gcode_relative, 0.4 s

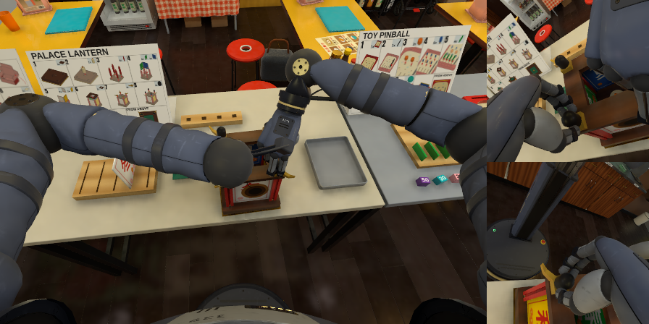R 432 -89 217, 0 0 -100, -90 43 0, 19, tips 14 30 124, 23 64 125, 6 64 124, -10 43 56, -22 42 51. L 414 39 219, 1 -1 -100, -95 -32 0, 18, tips 15 -31 124, 23 -63 125, 6 -64 125, -11 -42 56, -22 -42 50. Base. Head 0 56. Camera 121 0 694, 56 0 -83, 0 -100 0

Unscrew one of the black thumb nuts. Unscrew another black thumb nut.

T1 G91 G1 X-0.7 Y0.1 Z0.1 A-0.4 B0.1 C-3.7 S20.1
T1 M100 (thumb) -1.1 -9.9 2.0
T1 M100 (index) 0.5 6.3 1.3
T1 M100 (middle) -0.1 3.0 0.2
T2 G91 G1 X0.4 Y0.4 Z-0.3 A-0.1 B0.0 C-4.3 S19.4
T2 M100 (thumb) -1.9 12.7 3.4
T2 M100 (index) 0.8 -6.3 2.0
T2 M100 (middle) 0.2 -5.9 1.4
